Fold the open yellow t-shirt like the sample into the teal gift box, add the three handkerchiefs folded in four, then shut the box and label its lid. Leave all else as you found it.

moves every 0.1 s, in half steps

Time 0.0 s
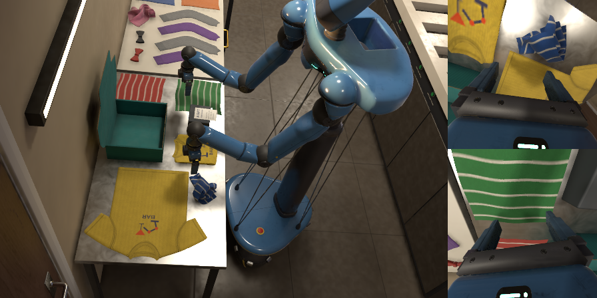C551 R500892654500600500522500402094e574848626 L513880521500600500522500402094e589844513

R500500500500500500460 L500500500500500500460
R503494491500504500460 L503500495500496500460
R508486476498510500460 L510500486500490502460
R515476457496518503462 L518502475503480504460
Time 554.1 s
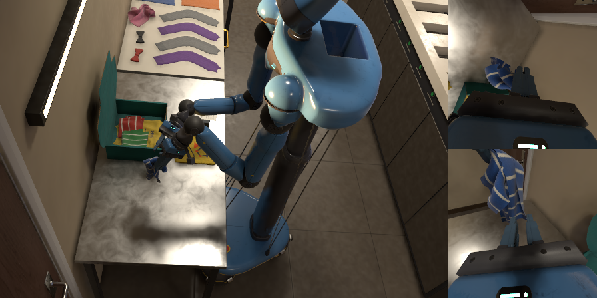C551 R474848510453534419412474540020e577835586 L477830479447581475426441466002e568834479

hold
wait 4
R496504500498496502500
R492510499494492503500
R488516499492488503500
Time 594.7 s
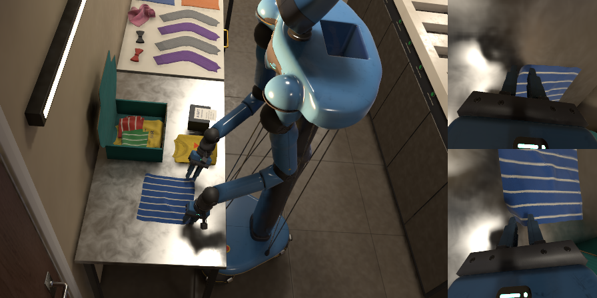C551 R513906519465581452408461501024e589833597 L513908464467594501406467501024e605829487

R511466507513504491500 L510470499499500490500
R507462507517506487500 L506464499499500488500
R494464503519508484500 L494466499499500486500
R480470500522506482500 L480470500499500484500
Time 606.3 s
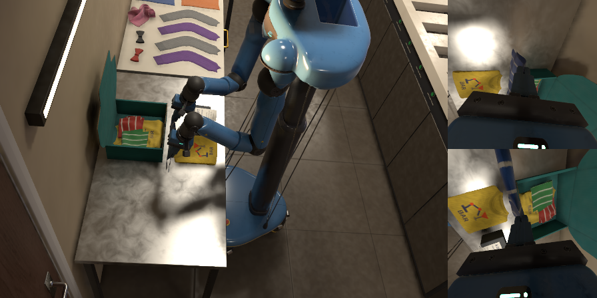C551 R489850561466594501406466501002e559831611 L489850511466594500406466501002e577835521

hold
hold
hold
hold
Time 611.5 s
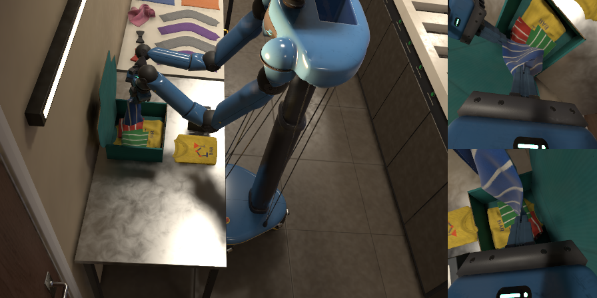C551 R438862592483575437402492518002e528821630 L447835567476594524546533418002e528820535

R492508499494500498500 L493498507509476485500
R494506501494500499500 L491500507509474485500
R496506502494500499500 L491500507509474483500
R494506499494500498500 L496500506509476483500
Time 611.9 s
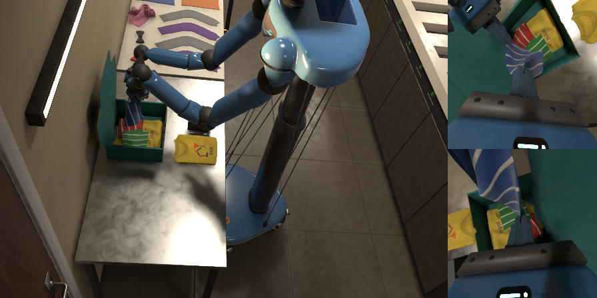C551 R436863592484572433402494518002e526820631 L445835568483595527565531431002e523817535

R494506499494500498500 L496500506509476485500
R496506500 L494500505509474485500
R496506500496500500500 L494500505509474483500
R496504500494500499500 L496500506511476483500
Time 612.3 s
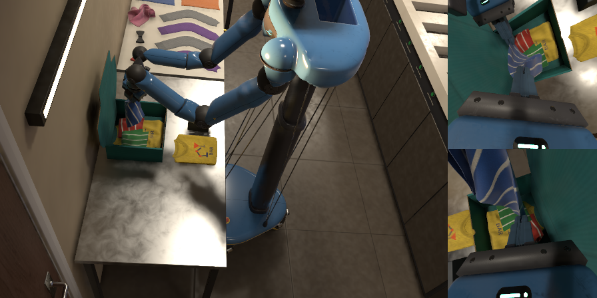C551 R435865591485570430402496518002e524818631 L444835570490594532581527447002e520815535

R496502500494500498500 L498500504509476485500
R498502500494500498500 L498500504509474485500
R498502500494500499500 L498500504509474483500
R498502500494500499500 L498500504509474483500
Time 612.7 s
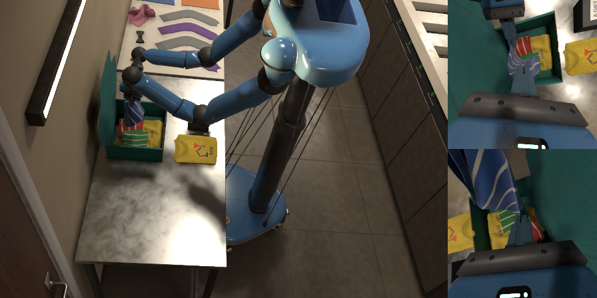C551 R434866591485567427402498518002e522817632 L443836570495593537592519466002e518813534

R500500500494500498500 L500500504509476485500
R500500498 L502502502509482487500
R500500498496500500500 L502500500507486491500
L500500500
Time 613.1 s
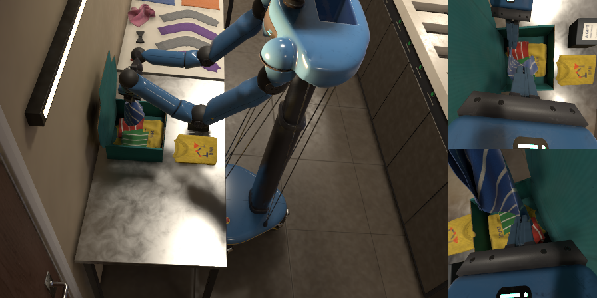C551 R434866591486564425402500518002e521817632 L443836571498590543598511481002e517813533

L500500500
hold
hold
hold
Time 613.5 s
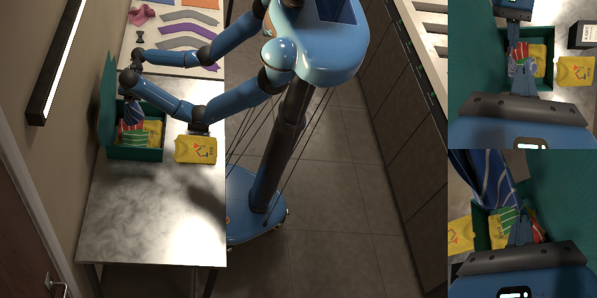C551 R434866591486564425402500518002e521817632 L443836571498590543598511482002e517813533

hold
hold
hold
hold
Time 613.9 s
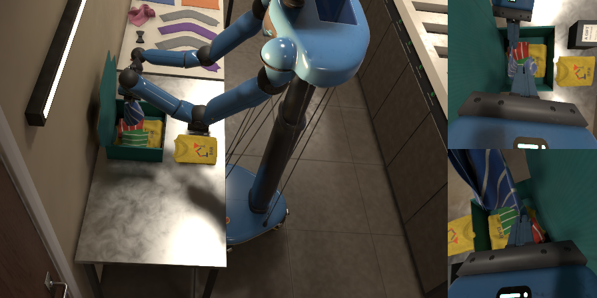C551 R434866591486564425402500518002e521817632 L443836571498590543598511481002e517813533

hold
hold
hold
hold
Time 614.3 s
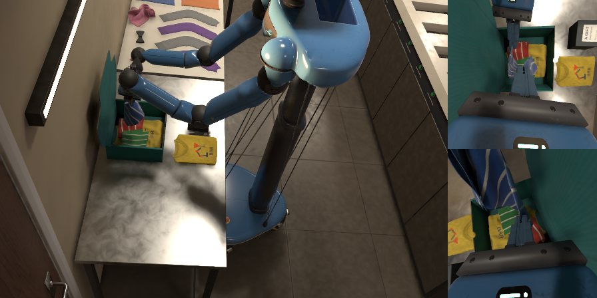C551 R434866591486564425402500518002e521817632 L443836571498590543598511481002e517813533

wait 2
R502498500500500500530
hold
R500500500
hold
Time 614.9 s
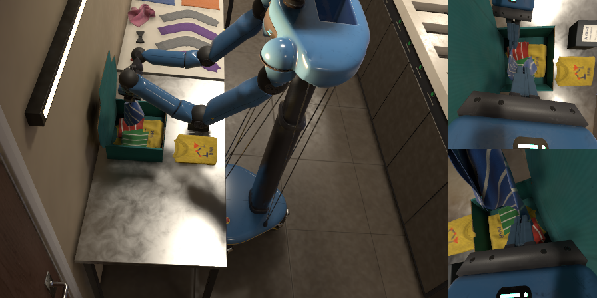C551 R434866591486564425402500518008e522817632 L443836571498590543598511481002e517813533

hold
hold
hold
hold
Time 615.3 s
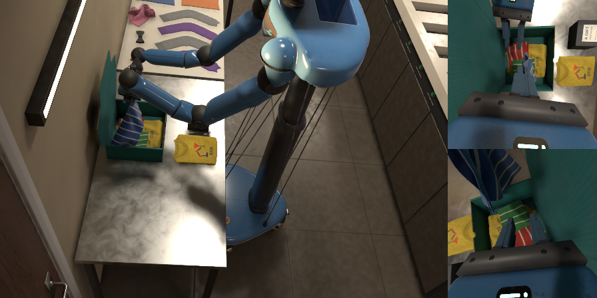C551 R434866591486564425402500518032e521817632 L443836571498590543598511481002e517813533

hold
hold
hold
hold
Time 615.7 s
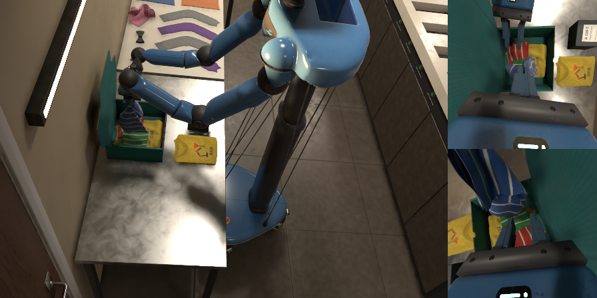C551 R434866591486564425402500518032e521817632 L443836571498590543598511481002e517813533

hold
hold
R503492508498500500500
R507484517494500501500
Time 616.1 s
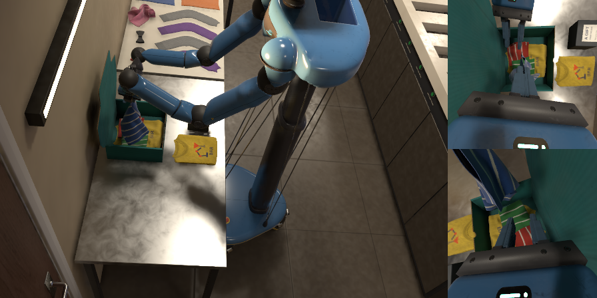C551 R434865592486564424402500518032e522817633 L443836571498590543598511481002e517813533

R510478525488500503500
R516474529484500503500
R518468530482500502500
R522466528482502502500
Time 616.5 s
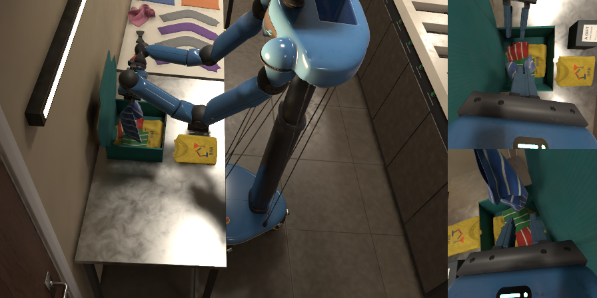C551 R437860598485555418402500518032e525819636 L443836571498590543598511481002e517813533

R526466524480502504500
R530468523478500504500
R535468517478500504500
R537470511480502504500
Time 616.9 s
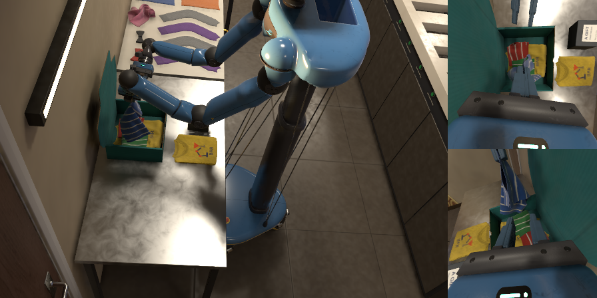C551 R444852603482541410402500519032e532823639 L443836571498590543598511481002e517813533

R538474505480502504500
R538476499480502504500
R541478491480500504500
R543482490482500504500
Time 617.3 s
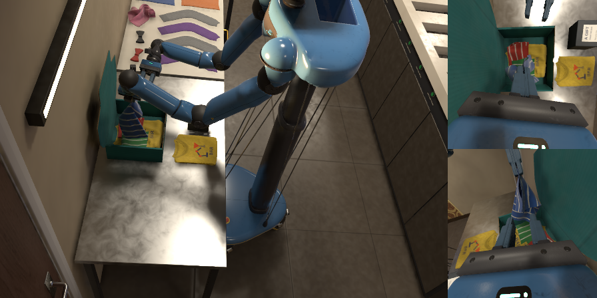C551 R452847603480526406402500521032e542828639 L443836571498590543598511481002e517813533

R535486489486502503500
R527490490488502501500
R515496493
hold
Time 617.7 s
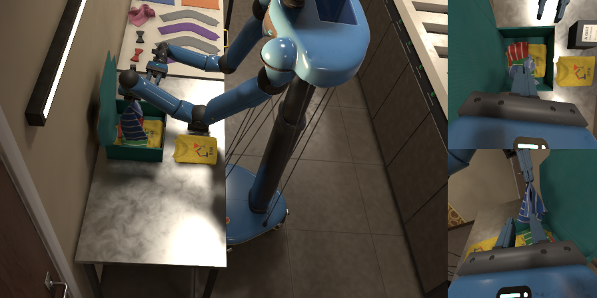C551 R458845601478518404402500522032e548830638 L443836571498590543598511481002e517813533

R500500500
hold
hold
hold
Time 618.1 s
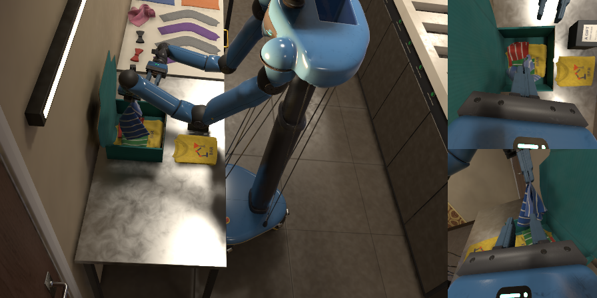C551 R458845601479518404402500522032e548830638 L443836571498590543598511481002e517813533

hold
hold
hold
hold
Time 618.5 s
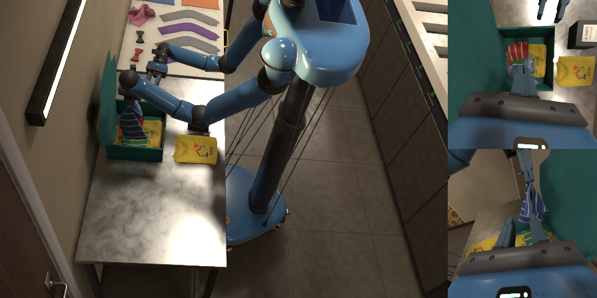C551 R458845601479518404402500522032e548830638 L443836571498590543598511481002e517813533

hold
hold
hold
hold
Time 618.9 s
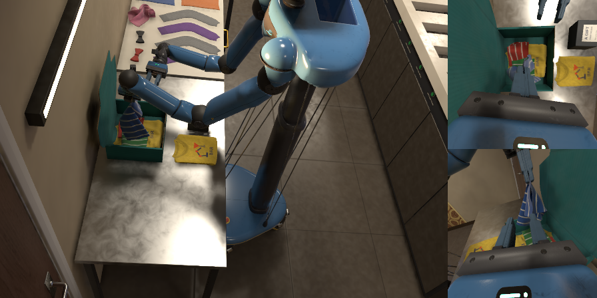C551 R458845601479518404402500522032e548830638 L443836571498590543598511481002e517813533

hold
hold
hold
hold
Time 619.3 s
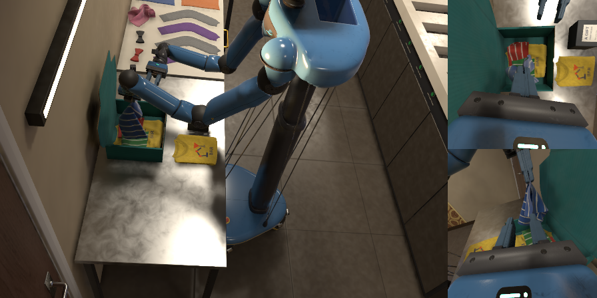C551 R458845601479518404402500522032e548830638 L443836571498590543598511481002e517813533

hold
hold
hold
hold
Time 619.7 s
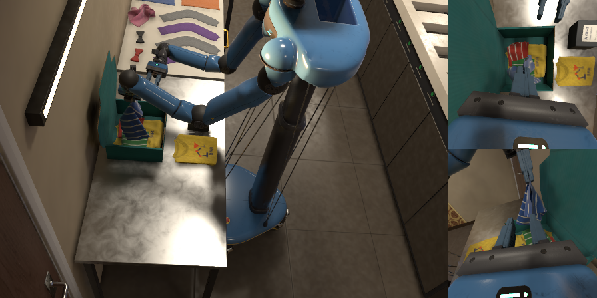C551 R458845601479518404402500522032e548830638 L443836571498590543598511481002e517813533

hold
hold
hold
hold
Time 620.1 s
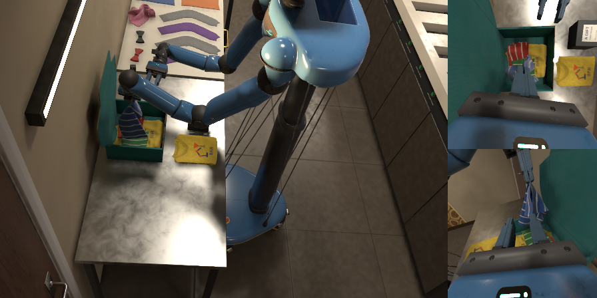C551 R458845601479518404402500522032e548830638 L443836571498590543598511481002e517813533

hold
hold
hold
hold
